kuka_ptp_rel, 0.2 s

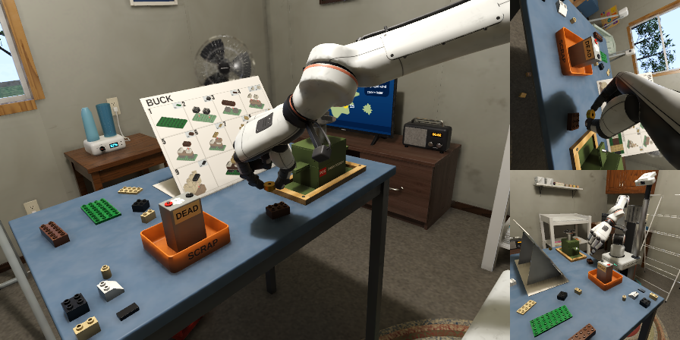R joints -35 -5 111 -50 45 -1, 572 233 92, 30 -40 -87, 80 60 0, 10, tips 21 44 177, 22 87 178, 9 63 91, -14 60 81, -31 59 74. Torso joints 251. Base. Camera 70 690 398, 71 -60 -37, -67 -74 -9

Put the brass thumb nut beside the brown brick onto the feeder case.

PTP_REL {A1 7.09, A2 -3.12, A3 -0.07, A4 13.39, A5 -3.43, A6 -18.09}
GRIP(0.0)
SET_thumb({thumb_x 0.1, thumb_y 2.6, thumb_z -0.7})
SET_index({index_x 0.6, index_y -2.3, index_z -1.2})
